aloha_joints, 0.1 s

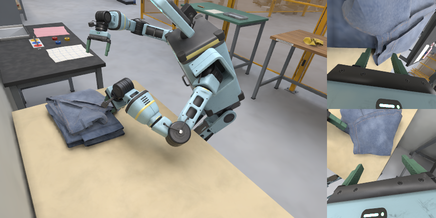R joints 124 40 -71 85 101 -79 -19, 619 -159 245, 24 51 -83, 91 -42 1, 110. L joints 77 44 -35 111 -107 80 -100, 555 183 97, 34 -52 -78, 43 -66 62, 59. Torso joints 352. Base. Camera 501 1120 750, -19 -79 -59, -98 19 6
[1.341, 0.764, -0.606, 1.933, -1.863, 1.405, -1.746, 0.53, 2.156, 0.705, -1.233, 1.484, 1.767, -1.372, -0.333, 1.00, 0.352, 0.000, 0.000, 0.000]

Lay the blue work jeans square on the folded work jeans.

[1.336, 0.752, -0.617, 1.921, -1.878, 1.394, -1.751, 0.53, 2.156, 0.705, -1.233, 1.484, 1.768, -1.372, -0.333, 1.00, 0.352, 0.000, 0.000, 0.000]
